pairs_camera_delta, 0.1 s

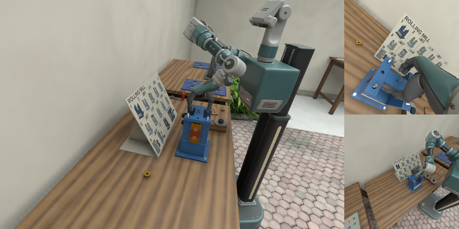R 120 -25 834, -6 86 50, -97 -17 16, 52, tips 15 13 125, 24 80 126, 7 80 126, -10 42 59, -22 40 54. Base. Camera 1362, 8 -87 -49

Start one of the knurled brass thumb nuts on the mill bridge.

position x=-5 y=-29 z=+3 rotation rx=+0.3 ry=-2.6 rz=-1.5 grip=-1 thumb thumb_x=+0 thumb_y=+0 thumb_z=+0 index index_x=+0 index_y=-1 index_z=+0 middle middle_x=-1 middle_y=-1 middle_z=+0 ring ring_x=+0 ring_y=-1 ring_z=+3 little little_x=+0 little_y=-1 little_z=+3 | base forward=+0 left=+0 turn_left=+0.0
